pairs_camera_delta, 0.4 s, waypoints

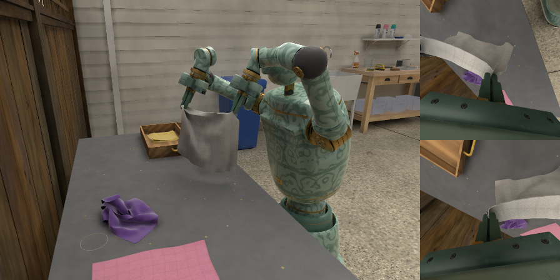R -105 -142 1214, -41 90 16, 83 44 -33, 2. L 94 -114 1124, -43 89 16, 82 45 -34, 2. Base. Camera 563, 0 -94 -33

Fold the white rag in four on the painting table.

R: position x=+3 y=+36 z=+17 rotation rx=+0.2 ry=+0.0 rz=-0.7 grip=+1 | L: position x=+2 y=+23 z=+13 rotation rx=+0.3 ry=+0.0 rz=-0.9 grip=+1 | base forward=+0 left=+0 turn_left=+0.0
